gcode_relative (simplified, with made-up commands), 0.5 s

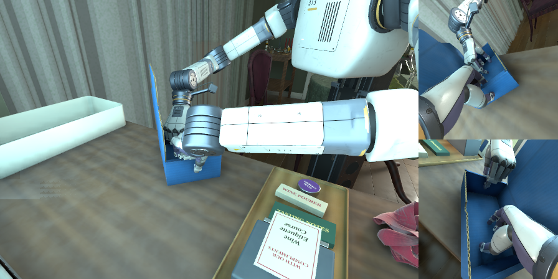R 524 -18 747, -12 7 -99, 52 86 0, 33, tips 13 13 124, 14 77 125, 7 44 74, -10 40 66, -21 39 60. L 531 131 778, 1 -21 -98, 2 98 -21, 0, tips 17 -39 123, 16 -59 124, 6 -47 63, -10 -43 56, -22 -41 51. Camera 632 576 1099, -26 -84 -47, -96 29 2

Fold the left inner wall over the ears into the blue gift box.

T1 G91 G1 X0.0 Y0.1 Z0.0 A0.0 B0.0 C0.0 S29.2
T1 M100 (thumb) 2.4 6.0 0.7
T1 M100 (index) 0.6 -2.6 0.0
T2 G91 G1 X-0.2 Y3.0 Z-15.5 A0.0 B0.0 C0.0 S0.2
